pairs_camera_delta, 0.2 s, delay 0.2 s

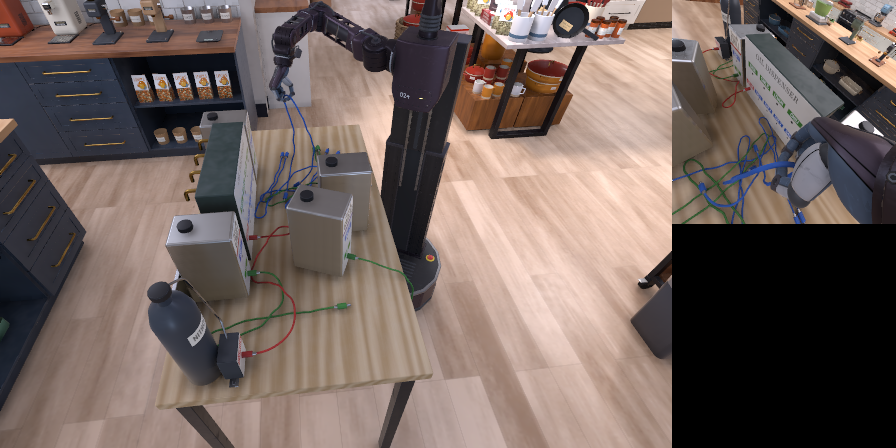R -169 -432 1288, 41 71 58, -80 58 -15, 0, tips 14 30 90, 17 38 90, 5 38 53, -9 36 47, -18 35 42. Base. Camera 1830, 0 -70 -71

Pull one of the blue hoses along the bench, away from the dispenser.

position x=-7 y=-30 z=+67 rotation rx=+4.8 ry=-1.5 rz=-2.6 thumb thumb_x=+1 thumb_y=+4 thumb_z=-2 index index_x=+1 index_y=-4 index_z=-3 middle middle_x=+0 middle_y=+0 middle_z=+0 ring ring_x=+0 ring_y=+0 ring_z=+0 little little_x=+0 little_y=+0 little_z=+0 | base forward=+0 left=+0 turn_left=+0.0
